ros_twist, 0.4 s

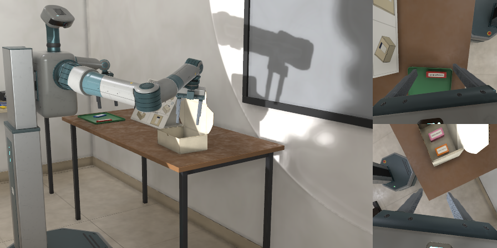R 542 -423 198, 0 21 -98, 86 -49 -10, 80. L 521 582 120, 3 -10 -99, -96 -28 0, 119. Base. Camera -518 -2315 652, 48 85 -21, 87 -49 0

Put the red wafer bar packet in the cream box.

right_twist: {linear: {x: 0.000, y: 0.001, z: 0.000}, angular: {x: 0.00, y: 0.00, z: 0.00}}
right_gripper: {position: 0.080}
left_twist: {linear: {x: -0.013, y: 0.074, z: -0.105}, angular: {x: -0.01, y: 0.00, z: -0.31}}
left_gripper: {position: 0.119}
cmd_vel: {linear: {x: 0.000, y: 0.000}, angular: {z: 0.000}}
